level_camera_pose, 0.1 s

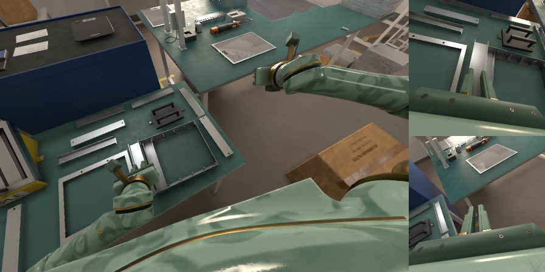R 195 336 454, -11 58 81, 99 0 13, 9. L -224 488 171, -35 65 67, 89 0 46, 17. Base. Head -17 59. Camera 565, 0 86 51, 100 0 0
R549584364489558581599500513009 L444622293465565567589500546017 B500500500 E500500

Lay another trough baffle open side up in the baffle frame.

R549584363489558581599500513009 L444622293466565567589500546020 B514465490
